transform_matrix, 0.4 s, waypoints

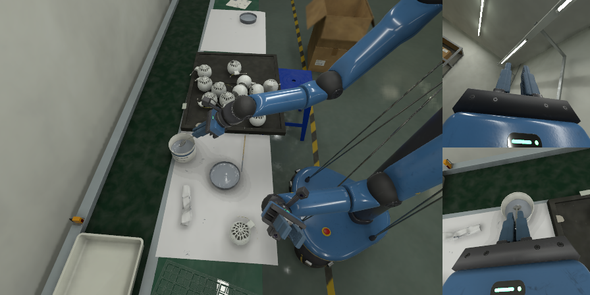R 757 13 149, 75 -1 -66, 2 -100 3, 8. L 480 418 333, -1 59 80, 88 -38 29, 24. Camera 613 567 847, 5 -58 -82, -100 -8 -1
right matrix: 0.659 0.021 0.752 0.757 0.040 -0.999 -0.007 0.013 0.751 0.034 -0.659 0.149; gripper: 0.008
left matrix: -0.483 0.876 -0.009 0.480 -0.707 -0.384 0.594 0.418 0.517 0.293 0.804 0.333; gripper: 0.024

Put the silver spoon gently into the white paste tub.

right matrix: 0.655 0.020 0.755 0.761 0.037 -0.999 -0.006 0.012 0.755 0.032 -0.655 0.116; gripper: 0.000
